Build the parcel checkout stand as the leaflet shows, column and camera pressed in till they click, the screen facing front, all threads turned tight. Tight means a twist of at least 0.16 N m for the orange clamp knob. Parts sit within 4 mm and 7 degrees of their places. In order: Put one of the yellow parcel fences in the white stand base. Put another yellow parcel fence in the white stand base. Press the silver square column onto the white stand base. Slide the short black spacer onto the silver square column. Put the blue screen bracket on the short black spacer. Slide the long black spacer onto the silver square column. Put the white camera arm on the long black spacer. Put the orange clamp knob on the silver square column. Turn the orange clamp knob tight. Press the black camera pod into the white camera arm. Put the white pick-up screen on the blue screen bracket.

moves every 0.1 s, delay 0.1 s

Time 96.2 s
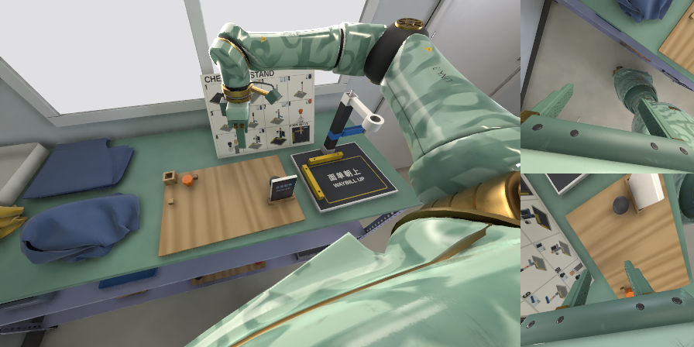C552 R485588347501600500500500400057e557530337 L395549227499600500587500550110e410484156 E470552

R458519491500482501503
R458519492500482501500
R459518491500482501500
R459518491500481501500
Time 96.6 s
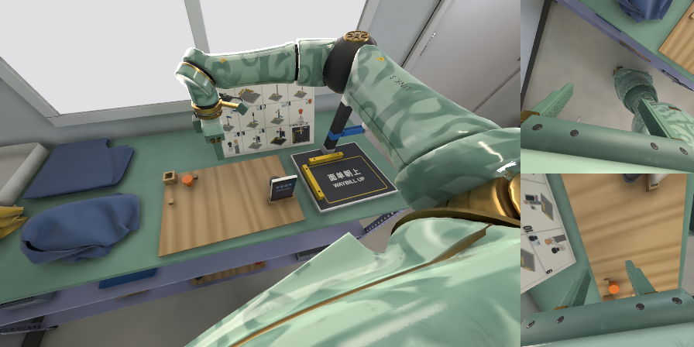C552 R466596343500600500527500404060e538534336 L395549227499600500587500550110e410484156 E470552

R459519492500481501500
R459519492500482501500
R459519491500483502504
R464522492500485502500
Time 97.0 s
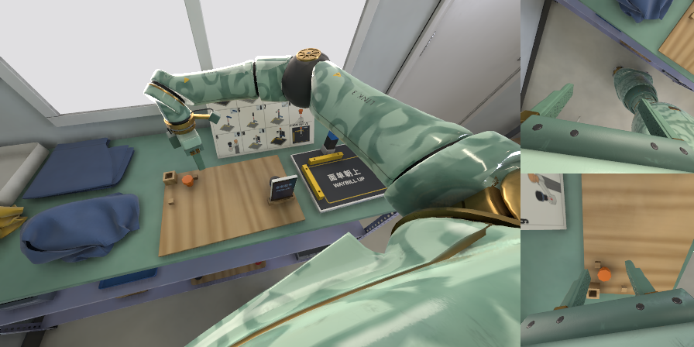C552 R446605339500600499556499417060e515540327 L395549227499600500587500550110e410484156 E470552

R472525494501488501500
R484524497501493501500
R495520499500497501500
R500512500
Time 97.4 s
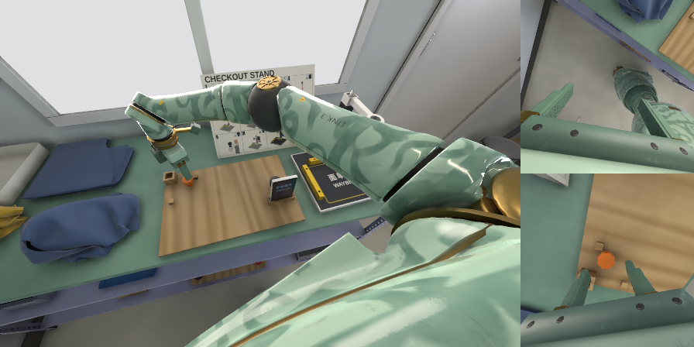C552 R436614337500600499568500426064e506545321 L395549227499600500587500550110e410484156 E470552

hold
hold
hold
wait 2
R500505500
